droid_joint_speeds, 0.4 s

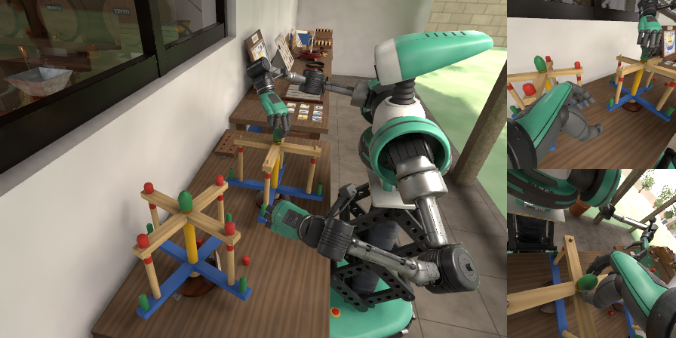R joints 101 12 -71 73 124 -98 -68, 422 60 311, 0 0 -100, -74 67 0, 32, tips 15 23 124, 24 70 125, 6 70 125, -10 40 65, -21 39 59. L joints -26 51 61 110 118 -86 -11, 333 408 250, -1 -65 -76, -94 28 -22, 46, tips 15 -16 124, 21 -78 125, 4 -77 125, -13 -78 121, -28 -80 109. Torso joints 249. Base. Camera 317 978 774, 17 -81 -56, -98 -22 2

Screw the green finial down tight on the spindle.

[0.02, 0.33, -0.07, 0.46, -0.13, 0.56, 0.78, 0.86, 0.004, 0.015, -0.003, 0.000, -0.003, 0.000, 0.000, -0.006, -0.003, 0.000, 0.000, -0.006, -0.001, 0.000, -0.005, 0.00, 0.00, -0.01, -0.01, 0.00, 0.00, -0.01, 0.52, 0.000, 0.000, 0.000, 0.000, 0.000, 0.000, 0.000, 0.000, 0.000, 0.000, 0.000, 0.000, 0.000, 0.000, 0.000, 0.003, 0.000, 0.000, 0.000]
